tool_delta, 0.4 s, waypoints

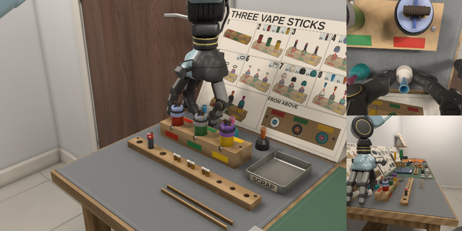R 67 417 912, -1 100 -1, -69 0 72, 26, tips 0 -26 176, 30 96 176, 0 23 178, -30 98 176. Camera 448, -1 42 91, 100 3 0

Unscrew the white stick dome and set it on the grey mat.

R501501507500499499485t500508497i500500500m500489496r500500500
